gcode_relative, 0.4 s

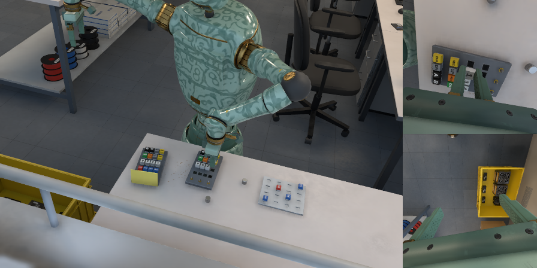R 443 -438 1054, 0 0 -100, 76 65 0, 110. L 377 306 805, -7 -3 -100, 89 44 -7, 17. Base. Camera 1208 927 1817, -59 -49 -65, -68 73 7

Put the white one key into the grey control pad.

T2 G91 G1 X1.4 Y1.3 Z-1.5 A-2.2 B3.5 C0.3 S0.0
